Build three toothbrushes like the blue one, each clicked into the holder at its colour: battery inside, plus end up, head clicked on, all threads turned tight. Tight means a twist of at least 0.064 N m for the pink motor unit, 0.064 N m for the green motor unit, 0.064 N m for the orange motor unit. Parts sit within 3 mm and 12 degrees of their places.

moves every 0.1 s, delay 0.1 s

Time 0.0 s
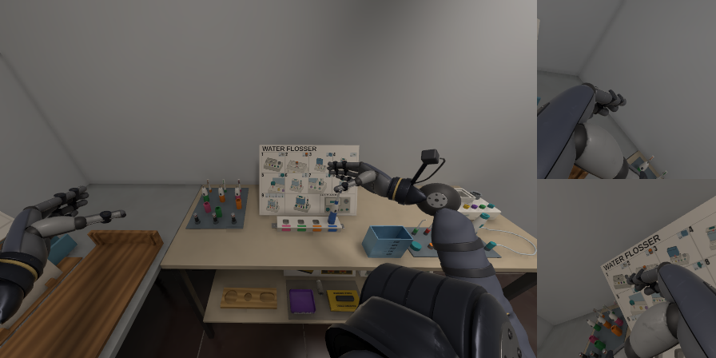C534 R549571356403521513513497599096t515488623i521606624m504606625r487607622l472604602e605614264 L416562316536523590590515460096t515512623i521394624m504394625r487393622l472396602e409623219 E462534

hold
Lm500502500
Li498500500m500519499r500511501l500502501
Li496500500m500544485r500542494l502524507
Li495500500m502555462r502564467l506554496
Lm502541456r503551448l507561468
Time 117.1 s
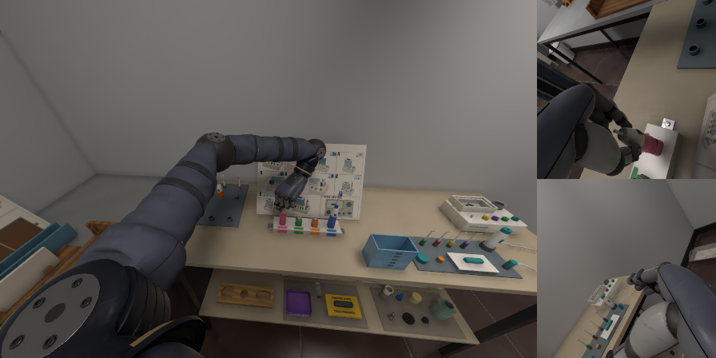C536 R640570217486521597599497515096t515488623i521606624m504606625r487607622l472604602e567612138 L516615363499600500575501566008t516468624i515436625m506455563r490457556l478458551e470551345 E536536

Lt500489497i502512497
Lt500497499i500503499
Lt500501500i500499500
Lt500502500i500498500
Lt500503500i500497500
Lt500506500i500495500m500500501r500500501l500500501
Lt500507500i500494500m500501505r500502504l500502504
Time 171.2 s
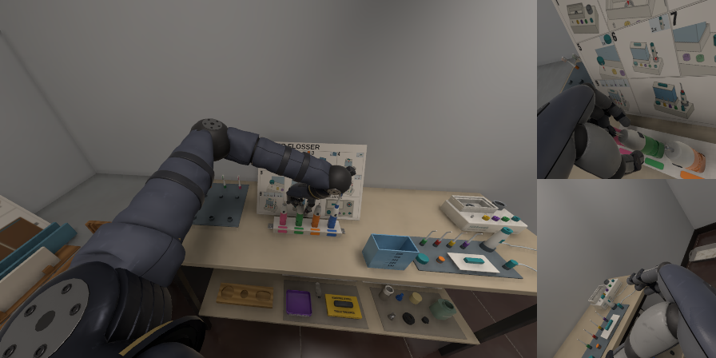C536 R640570217486521597599497515096t515488623i521606624m504606625r487607622l472604602e567613138 L531614362499600502559502420020t515478624i515428626m506457575r490460566l478461559e470543344 E536536

Li500505500
Lt500496500i500506500
Lt500496500i500506500
Lt500496500i500506500
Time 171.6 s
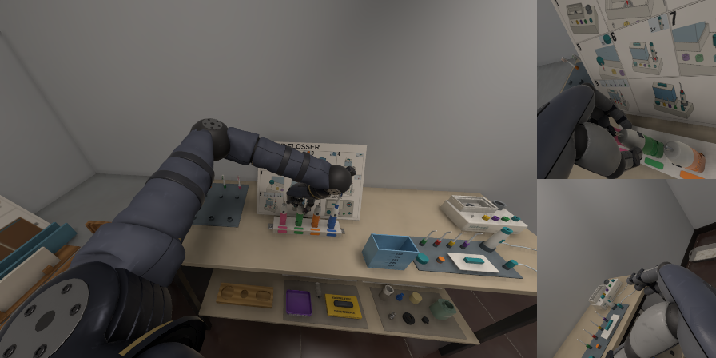C536 R640570217486521597599497515096t515488623i521606624m504606625r487607622l472604602e567613138 L531614362499600502559502420012t515473624i515435626m506457575r490460566l478461559e470543344 E536536

L500500500500499500500t500501500i500506500
Lt501495499i501506498m500500499r500500499
Lt501488497i502512496m500500497r500500497l501500498
Lt502481494i503516493
L500500499500502500500m500500497r500500497l501500497
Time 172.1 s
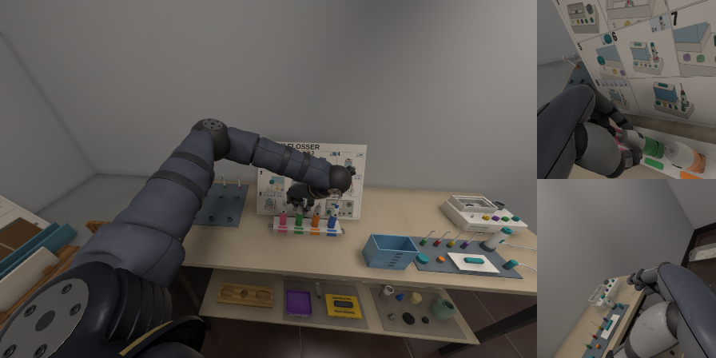C536 R640570217486521597599497515096t515488623i521606624m504606625r487607622l472604602e567613138 L531614362499600502560502420010t515472624i515439626m506457574r490460565l478461559e470543344 E536536

L500500500500514500500t502482494i503517494m500500497r500500497e490494500
L500500500500528500500t501483495m500500497l501500498
L499500500500540500500m500500497r500500497l500500498
L499500500499548500500e456495499
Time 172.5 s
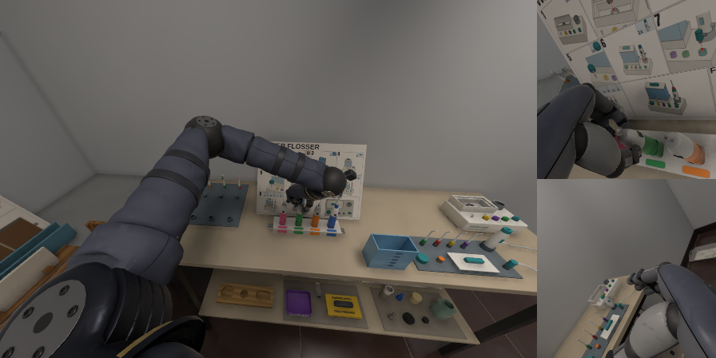C536 R640570217486521597599497515096t515488623i521606624m504606625r487607622l472604602e567613138 L531614362499600502541503409008t515470624i516438625m507456570r490460562l479461556e465541344 E536536

L500500500499551500500m500500497r500499497l500500498
L500501500500551499500
L499501500500550499500m500500497r500499497l500499498e454506493
L499501500500548500500
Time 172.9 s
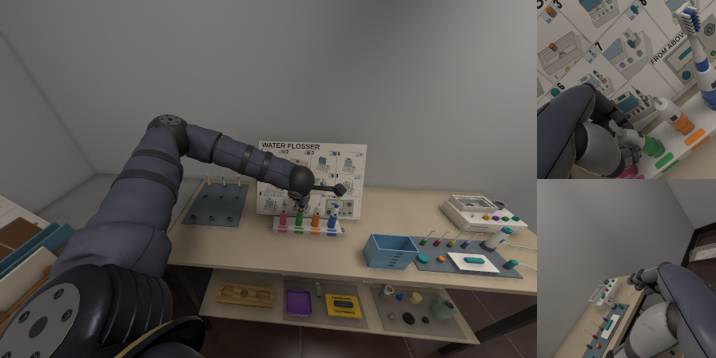C536 R640570217486521597599497515096t515488623i521606624m504606625r487607622l472604602e567613138 L531614362501600502459502409008t515471624i516439625m507456566r490459558l479460553e441542342 E536536

L500501500499542500500t502483495m500500497r500499498l500499498e476497493
L500501500499535499500
L500501500499531499500
L499501500499529500500m500499499r499499499l500499499
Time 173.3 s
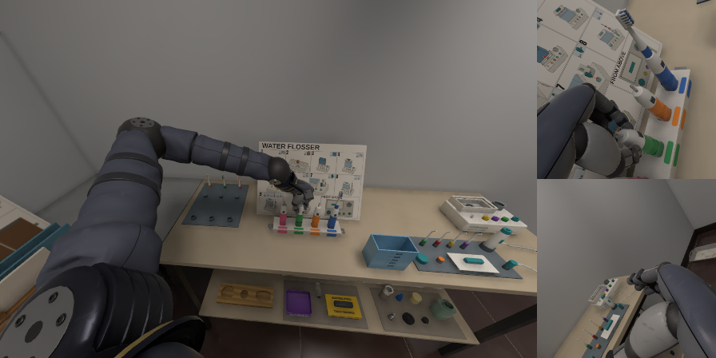C536 R640570217486521597599497515096t515488623i521606624m504606625r487607622l472604602e567613138 L531615362502600501417502444008t515470624i516438625m507456564r490458556l478459551e434541340 E536536

L500501501500529500500e496513501
L500500501500529500500e497526503
L499500500500529500500e498529503
L500501500500533500500e506532505
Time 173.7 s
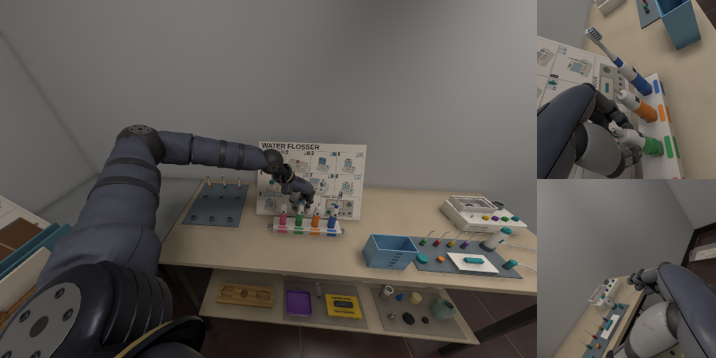C536 R640570217486521597599497515096t515488623i521606624m504606625r487607622l472604602e567613139 L531614362502600500401502484009t516471624i516439625m507455563r490457556l478458551e432547340 E536536

L500500500500539500500
L500501500500544500500
L500501500500548500500
L500500500500551500500
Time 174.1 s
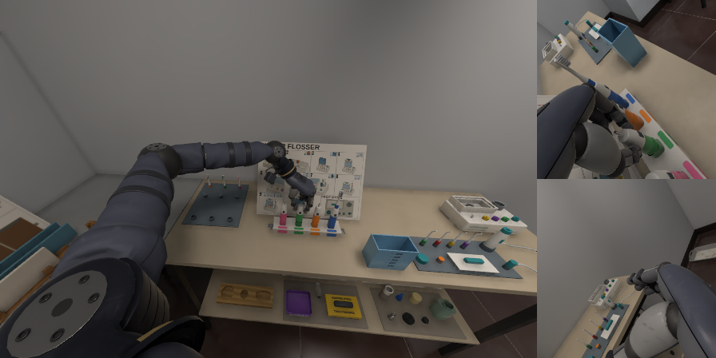C536 R640570217486521597599497515096t515488623i521606624m504606625r487607622l472604602e567613138 L531615362501600499408502540009t516471624i516439625m507455563r490457555l478458551e439558343 E536536

L500500500500552500500
L500501500500552500500e555500503
L500500500501553501500
L500500500501553501500e554494495
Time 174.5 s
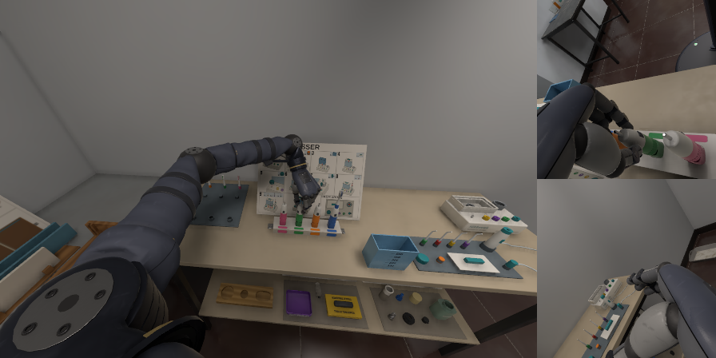C536 R640570217486521597599497515096t515488623i521606624m504606625r487607622l472604602e568613138 L531614361501600497463503593009t516471624i516439625m507455563r490457555l478458551e460560345 E536536

L500500500501552501500
L499500501501552501500e540490492
L499500501501552501500e534480491
L500500501501546501500e523478492
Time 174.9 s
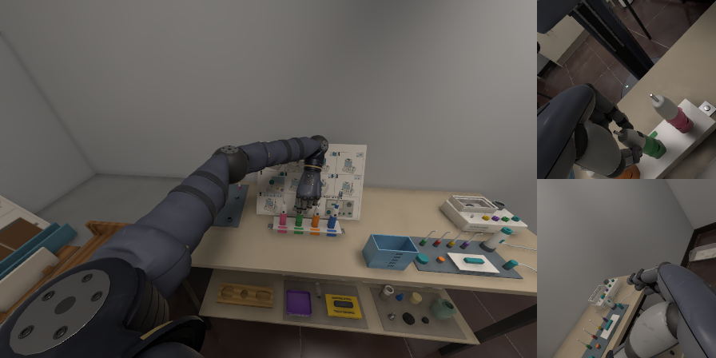C536 R640570217486521597599497515096t515488623i521606624m504606625r487607622l472604602e567613138 L531615361500600497540503591009t516471624i516439625m507455563r490457555l478458551e480558343 E536536

L500500501501526501500
L499500501501508501500
hold
hold
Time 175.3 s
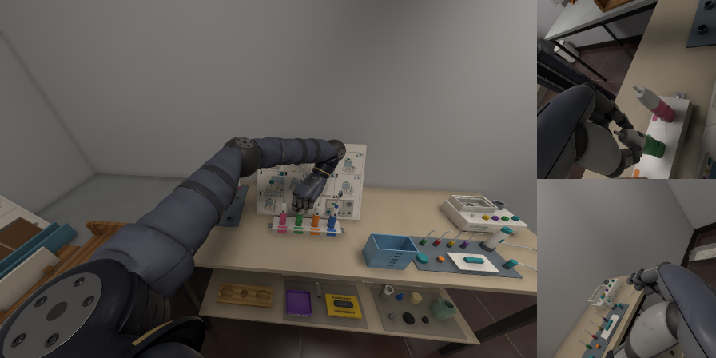C536 R640570217486521597599497515096t515488623i521606624m504606625r487607622l472604602e567613138 L530615362498600498575503566009t516471624i516439625m507455563r490457555l478458551e486553341 E536536

hold
Lt501485496i502516495
Lt500493498i501507498
Lt500501500i500499500
Lt500502500i500498500
Lt500503500i500497500
Lt500504500i500497500
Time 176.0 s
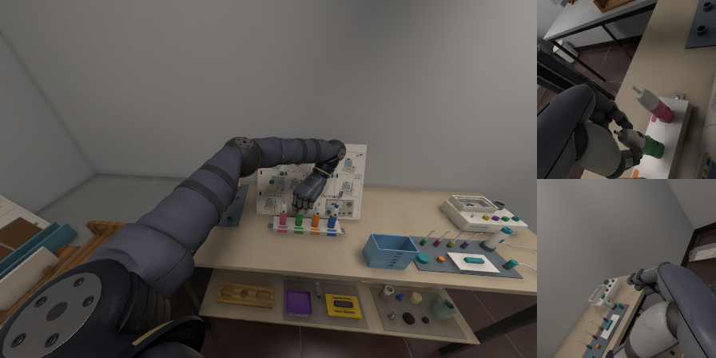C536 R640570217486521597599497515096t515488623i521606624m504606625r487607622l472604602e567613138 L530615362497600499575503566012t515473624i516436626m507455563r490457555l478458551e486552341 E536536

Lt500506500i500493500m500501504r500502502l500501501
Lt500504500m500501506r500502506l501502505
Lm500500506r500501505l501501504
Lm500500506r500500503l501501506
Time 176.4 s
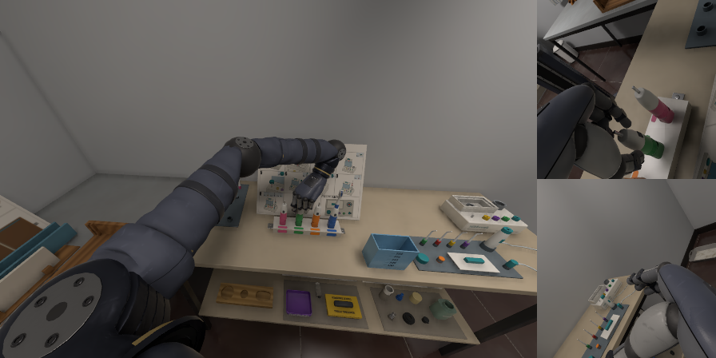C536 R640570217486521597599497515096t515488623i521606624m504606625r487607622l472604602e567613138 L530615362497600499575503566020t515478624i516430626m507456567r490459559l478460553e486552341 E536536

Lm499500506r500500505
L500500500500490500500l500501504
L500500500500475500500r500500504l500500502
L500500500500461499500m500500501e483503505
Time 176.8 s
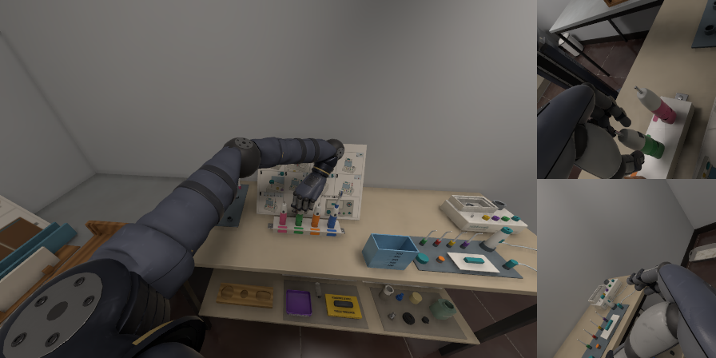C536 R640570217486521597599497515096t515488623i521606624m504606625r487607622l472604602e567613138 L530615362497600499567503574021t515478624i516429626m506456573r490460565l478461559e486553341 E536536

L500500500500453499500
L499500501500449500500
L499500500500448500500e455499508
L500499500500448499500
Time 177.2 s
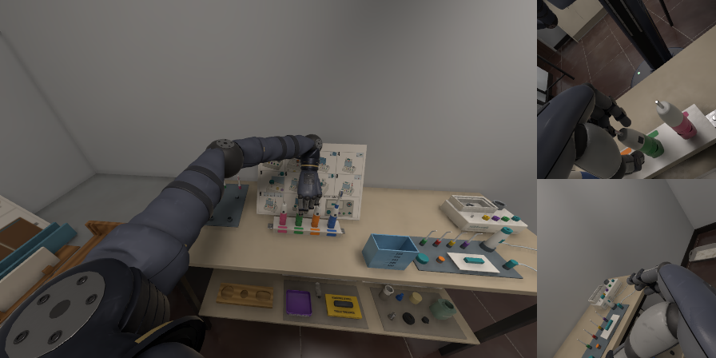C536 R640570217486521597599497515096t515488623i521606624m504606625r487607622l472604602e567613138 L531615362499600498501502600021t515478624i516429626m506457574r490459566l478461559e475555344 E536536

L500499500500448499500
L500500500500447499500e443495498
L500500500500447499500
L499499499500449499500e451488491
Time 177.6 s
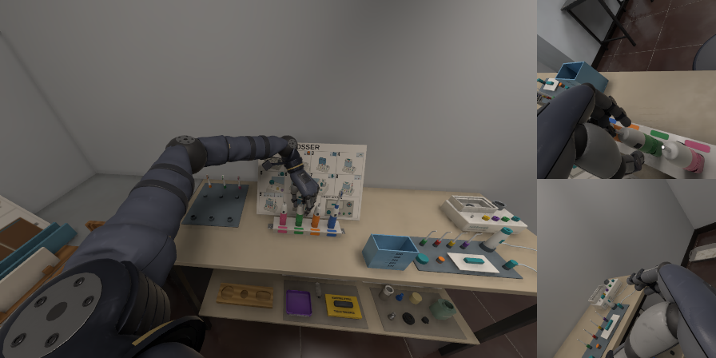C536 R640570217486521597599497515096t515488623i521606624m504606625r487607622l472604602e567613138 L531615362500600498429501570021t515478624i516429626m506457574r490459566l478461559e452554345 E536536

L500499499501452499500
L500499499501457499500
L500500499500464499500e485481493
L500500500500469500500
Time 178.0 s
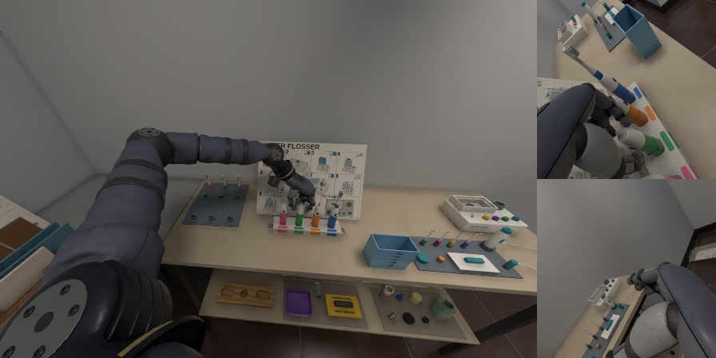C536 R640570217486521597599497515096t515488623i521606624m504606625r487607622l472604602e568613138 L531615362502600499400502509021t515478624i516429626m506457574r490459566l478461559e435547341 E536536

L500500500500471500500
L500500499500473500500e501481496
L500500499500474500500e502494499
L500500500500473500500e499506501
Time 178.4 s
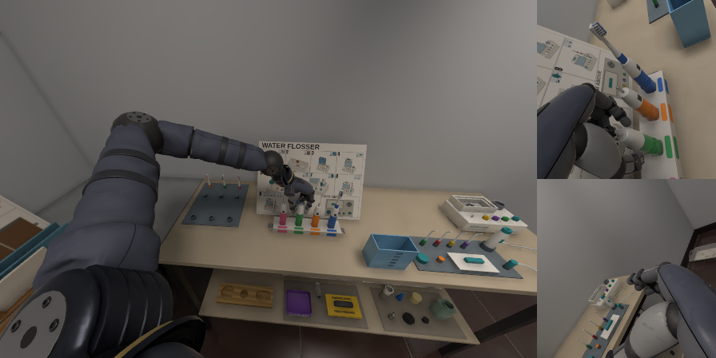C536 R640570217486521597599497515096t515488623i521606624m504606625r487607622l472604602e567613138 L531615362502600500406502467021t515478624i516429626m506457574r490459566l478461559e434538339 E536536

L500500501500472500500e499514503
L500500501500466500500e505514505
L500499501500459500500
L501499501501453500500
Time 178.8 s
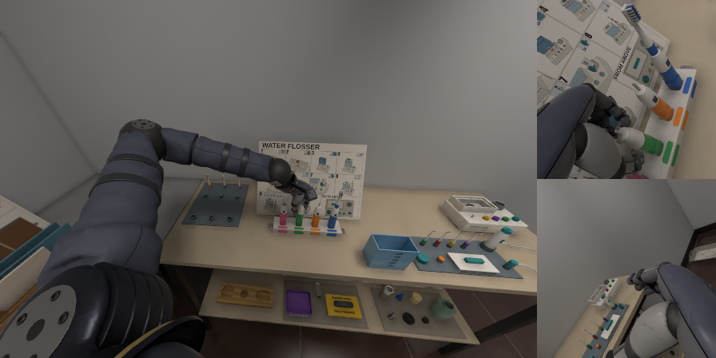C536 R640570217486521597599497515096t515488623i521606624m504606625r487607622l472604602e568613138 L531615362502600501438501421021t515478624i516429626m506457574r490459566l478461559e437543341 E536536

L501500500501450500500e542495508
L501500500500448500500
L500499501500447501500
L500500500500447501500e552501502
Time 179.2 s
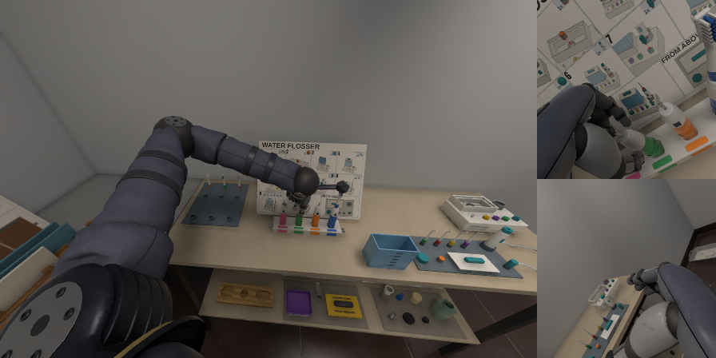C536 R640570217486521597599497515096t515488623i521606624m504606625r487607622l472604602e567613138 L531614362502600502501502400021t515478624i516429626m506457574r490459566l478461559e450542344 E536536

L500501499500448501500
L500500499500462501500
L500500499500483501500
hold
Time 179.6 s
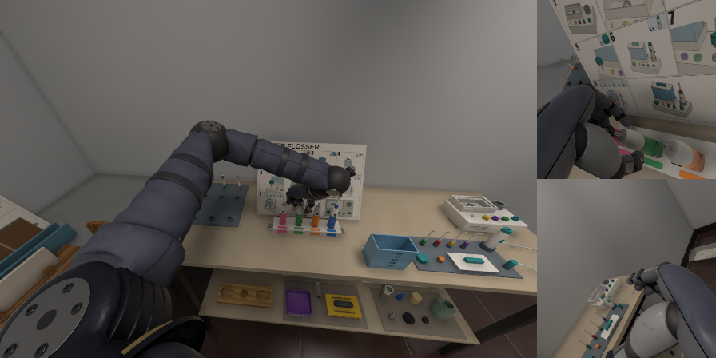C536 R640570217486521597599497515096t515488623i521606624m504606625r487607622l472604602e567613138 L530615362499600503561503421021t515478624i516429626m506457574r490459566l478461559e469544344 E536536

hold
Li499502499
Lt500496500i499506499
hold
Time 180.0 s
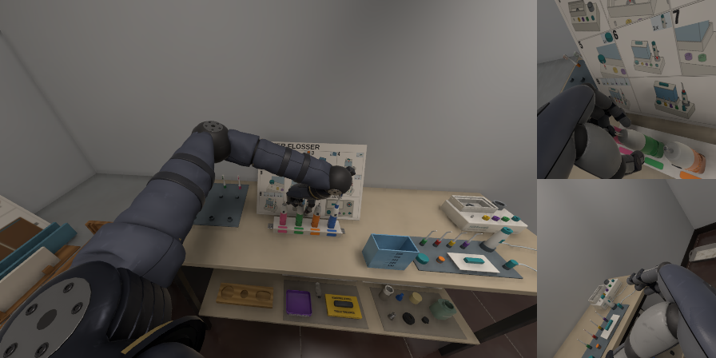C536 R640570217486521597599497515096t515488623i521606624m504606625r487607622l472604602e567613138 L531615362499600502561503421020t515478624i515430625m506457574r490459566l478461559e470544344 E536536

Lt500496500i500504500
Lt499496500i500504500
hold
Lt500496500i500504500
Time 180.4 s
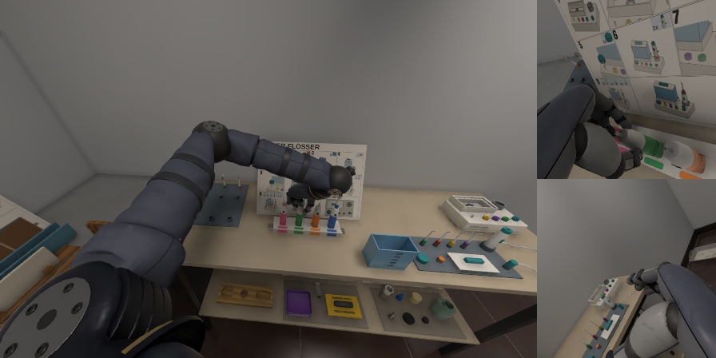C536 R640570217486521597599497515096t515488623i521606624m504606625r487607622l472604602e567613138 L531615362499600502561503421012t515473624i515435625m506457574r490459566l478461559e470544344 E536536

Lt500501500i500504500
Lt500501500i500500501
Lt501494498i501506498m500500499
Lt501486497i502512496m500500497r500500497l501500498
Lt502482495i503516494
Lm500500497r500500497l501499497
L500500500500508500500m500500497r500500497
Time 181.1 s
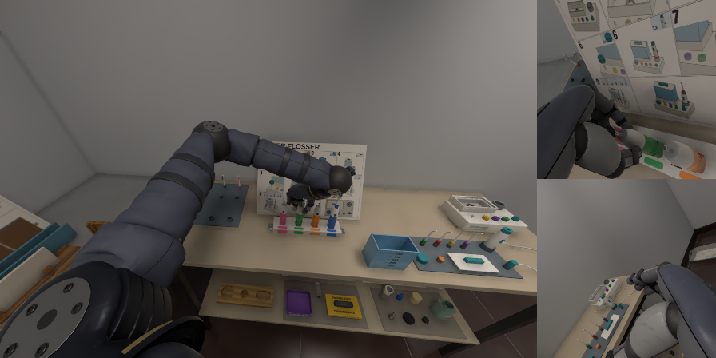C536 R640570217486521597599497515096t515488623i521606624m504606625r487607622l472604602e567613138 L531615362499600502561503421009t515471624i516438625m506456572r490459564l479461558e470544344 E536536

L500500501500522500500m500500497l501500498
L500500501500535500500i502516495m500500497r500500497l500500498e471492501
L500500500499544500500
L500500500499548500500m500500497r500499497l500500498
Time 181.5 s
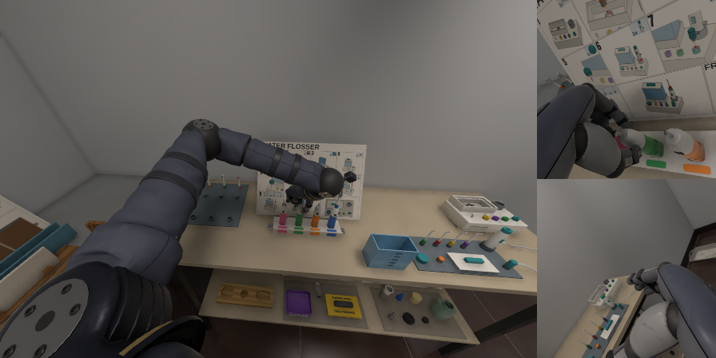C536 R640570217486521597599497515096t515488623i521606624m504606625r487607622l472604602e567613138 L531615362499600502534503406008t515470624i516438625m506456568r490459561l479460555e463543344 E536536

L500501500500548499500e453500496
L500500500500548499500m500500497r500499497l500499498
L500500499500549500500
L500501499500545500500e467503492
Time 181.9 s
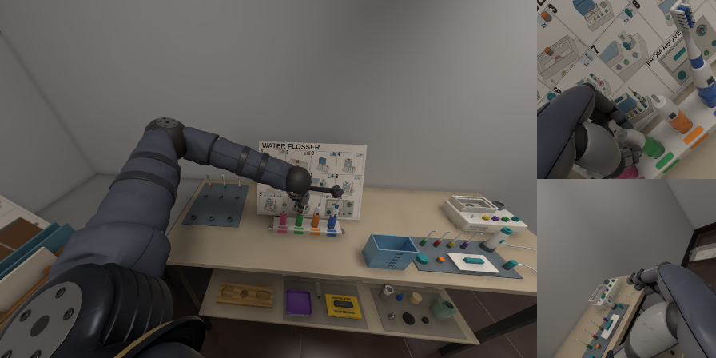C536 R640570217486521597599497515096t515488623i521606624m504606625r487607622l472604602e567613138 L531615362501600502462502407008t515470624i516438625m506456565r490459558l478460553e444543343 E536536

L499501500499539500500m500499498r500499499l500499499e479496493
L499501500499535500500
L500501500499532499500e493497497
L500500501499529500500
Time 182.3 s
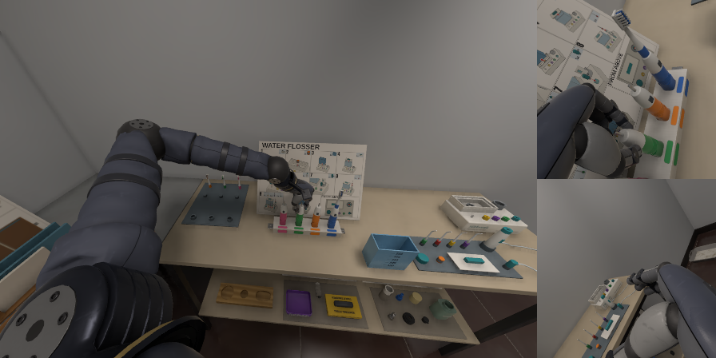C536 R640570217486521597599497515096t515488623i521606624m504606625r487607622l472604602e567613138 L531615362501600501415502447009t515470624i516438625m506455563r490458556l478458551e433542340 E536536

L500500501500529500500e497516502
L501500500500530500500e498530504
L500500500500533500500e501534504
L500500500500536500500e510534506
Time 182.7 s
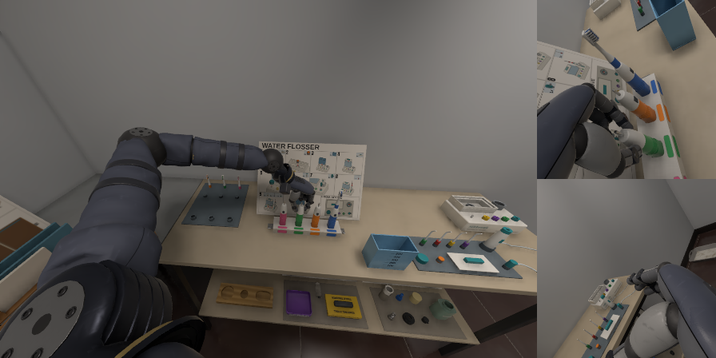C536 R640570217486521597599497515096t515488623i521606624m504606625r487607622l472604602e567613138 L531615362501600500400501495009t515470624i516438625m506455562r490458556l478458551e433552341 E536536

L499501500500540500500
L499501500500545500500
L500500500500549500500
L500500500500550500500
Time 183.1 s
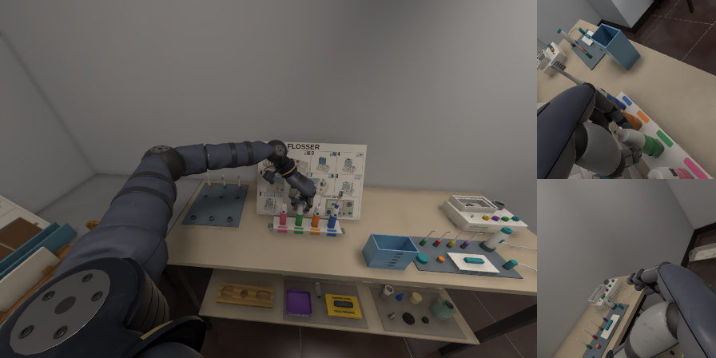C536 R640570217486521597599497515096t515488623i521606624m504606625r487607622l472604602e567613138 L531615362501600499412502547009t515470624i516438625m506455562r490458556l478458551e440560343 E536536

L500501500500549500500
L500500500500549500500e553496502
L500500500500536501500
L500500500501516501500
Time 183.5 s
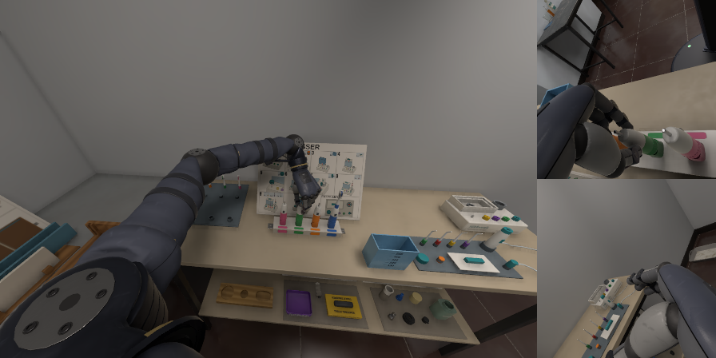C536 R640570217486521597599497515096t515488623i521606624m504606625r487607622l472604602e567613138 L531615362501600497468503595009t515471624i516438625m506455562r490458556l478458551e461561345 E536536

L500500500501504501500
hold
hold
L500500500501509500500t501479493i503519492r500499500
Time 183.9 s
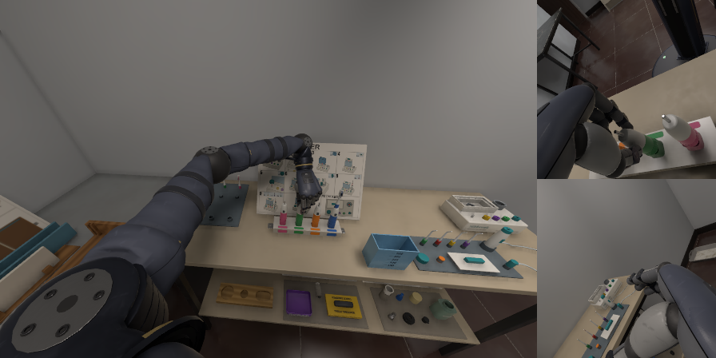C536 R640570217486521597599497515096t515488623i521606624m504606625r487607622l472604602e568613138 L531615362500600497482503598009t516471624i516438625m506455562r490458556l478458551e466561345 E536536

L500500500500522500500t501478493i503520492
L500500500500533500500t501477492i503521491e532496496
L500500500500541500500
Re499499500 L500500500501546500500e532488493
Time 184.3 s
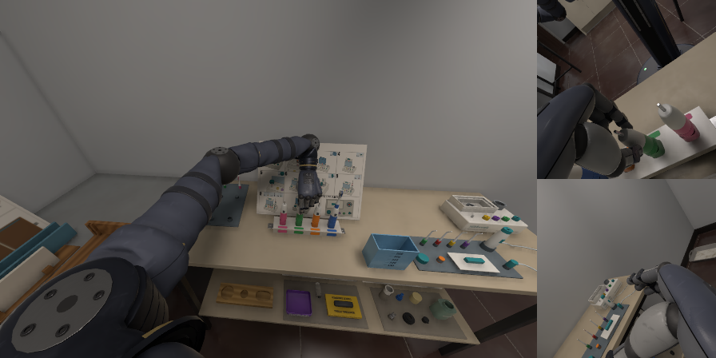C536 R640570217486521597599497515096t515488623i521606624m504606625r487607622l472604602e567613138 L531615361499600498511502599008t517470624i515438625m506455562r490457556l478458551e474561344 E536536

L499500500501547501500e527479492
L499500500500535501500t496479493i504522492
L499499500499516501500e508493497
L499500501t493479492i504522491
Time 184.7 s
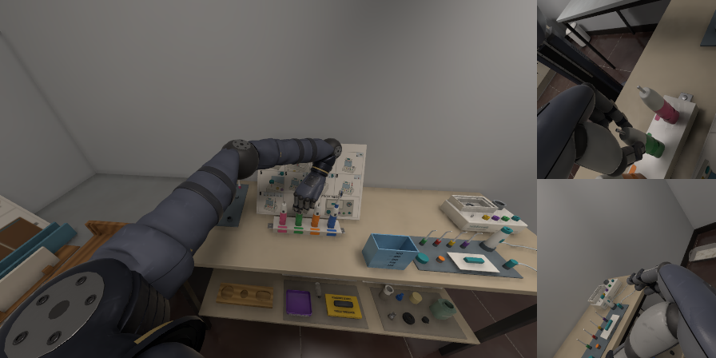C536 R640570217486521597599497515096t515488623i521606624m504606625r487607622l472604602e567612138 L531615362498600499568502573008t521469624i515438625m506455562r490457556l478458551e485554342 E536536

hold
Lt494481493
Lt496491498i502511497
Lt501500500i500499500
Lt500501500i500498500
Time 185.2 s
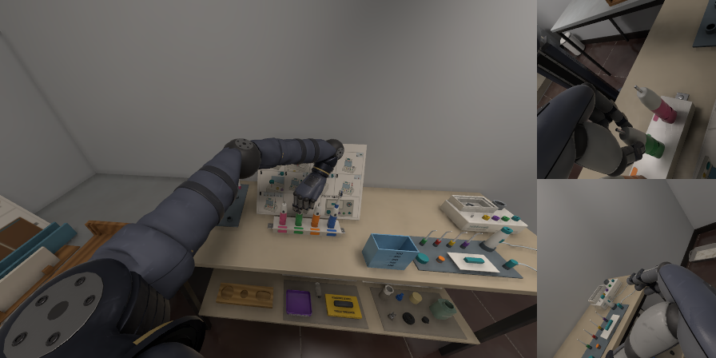C536 R640570217486521597599497515096t515488623i521606624m504606625r487607622l472604602e567613138 L531615362497600498570503571008t521469624i515437625m506455562r490457556l478458551e486554341 E536536

Lt500502500i500497500
Lt500503500i500497500
Lt498507500i500493500m500501503r500501502l500501502
Lt496507500m500501506r500503504l500501503
Lt495504500i500496500m500500507r500503505l501502505
